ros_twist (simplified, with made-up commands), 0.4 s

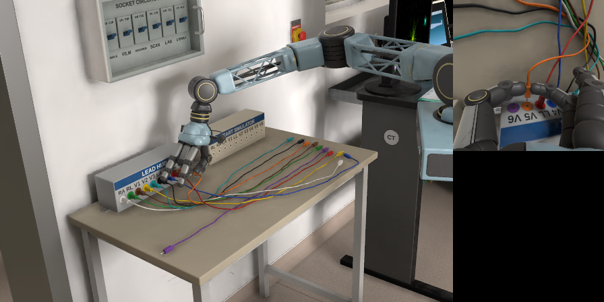R 852 -69 34, 13 22 -97, 32 91 25, 5, tips 0 -16 157, 30 95 177, 0 12 159, -30 106 172. Base. Camera 260 1490 799, 27 -88 -38, -96 -27 -6

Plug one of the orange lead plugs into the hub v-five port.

twist: {linear: {x: 0.006, y: 0.001, z: 0.002}, angular: {x: 0.04, y: -0.01, z: 0.02}}
gripper: {position: 0.000}
thumb: {thumb_x: 0.000, thumb_y: 0.000, thumb_z: 0.000}
index: {index_x: 0.000, index_y: 0.000, index_z: 0.000}
middle: {middle_x: 0.000, middle_y: 0.000, middle_z: 0.000}
ring: {ring_x: 0.000, ring_y: 0.000, ring_z: 0.000}
cmd_vel: {linear: {x: 0.000, y: 0.000}, angular: {z: 0.000}}
